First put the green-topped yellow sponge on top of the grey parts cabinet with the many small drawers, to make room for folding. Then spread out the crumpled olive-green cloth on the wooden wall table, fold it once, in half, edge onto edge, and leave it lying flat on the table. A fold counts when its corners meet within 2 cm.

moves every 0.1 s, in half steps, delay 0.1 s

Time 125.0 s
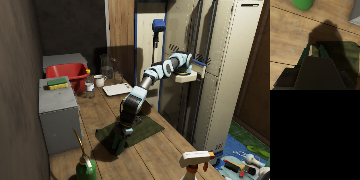C526 R479667425470595490445492583034e539595511

R500520500
R500522500
R500518500
R500512500
hold
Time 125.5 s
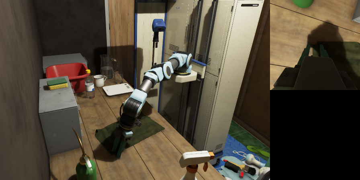C526 R479671425470595490445492583034e539598511

hold
R498506506500500500489
R494504510500500500478
R489502515
R489502515502500501474
R494502510
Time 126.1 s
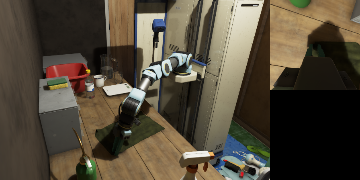C526 R478671427470595489445492583012e537594512

R495500507
R497502503
R496500500
R498484499
R500472500
